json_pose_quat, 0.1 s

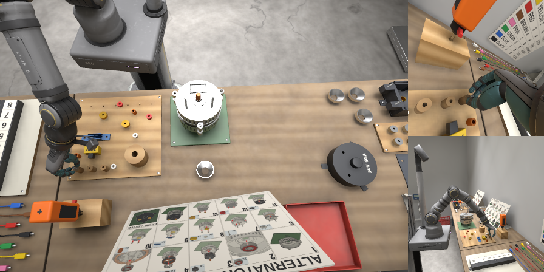R 548 14 48, 0 0 -100, 81 -59 0, 10, tips 13 28 105, 20 51 106, 5 50 106. Base. Camera 642 403 674, -35 -2 -94, -10 100 1
{"arm": {"position": [0.548, 0.014, 0.048], "rotation": [0.000, 0.890, 0.455, 0.001], "gripper": 0.010, "thumb": [0.013, 0.028, 0.105], "index": [0.020, 0.051, 0.106], "middle": [0.005, 0.050, 0.106]}, "base": [0.000, 0.000, 0.000]}

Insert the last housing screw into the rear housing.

{"arm": {"gripper": 0.000, "thumb": [0.013, 0.033, 0.105], "index": [0.020, 0.045, 0.106], "middle": [0.005, 0.044, 0.106]}}
